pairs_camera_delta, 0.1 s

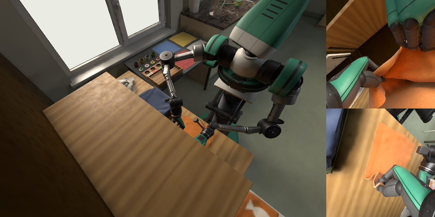R 52 152 931, -47 85 26, 76 24 60, 0, tips 15 41 125, 21 49 125, 5 51 125, -12 47 122, -28 49 110. L 145 263 872, -48 83 28, 51 1 86, 0, tips 15 -42 124, 23 -51 126, 7 -50 125, -13 -47 121, -28 -49 109. Base. Camera 949, -6 -58 -81

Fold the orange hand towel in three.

R: position x=+9 y=+0 z=+18 rotation rx=+1.0 ry=+1.0 rz=-0.8 thumb thumb_x=+7 thumb_y=+45 thumb_z=-29 index index_x=-3 index_y=-26 index_z=-14 middle middle_x=+0 middle_y=-13 middle_z=-7 ring ring_x=+0 ring_y=+0 ring_z=+0 little little_x=+0 little_y=+0 little_z=+0 | L: position x=+4 y=+3 z=+14 rotation rx=-0.2 ry=-0.5 rz=-0.2 thumb thumb_x=+6 thumb_y=-44 thumb_z=-28 index index_x=-5 index_y=+27 index_z=-14 middle middle_x=-2 middle_y=+12 middle_z=-6 little little_x=+0 little_y=+0 little_z=+0
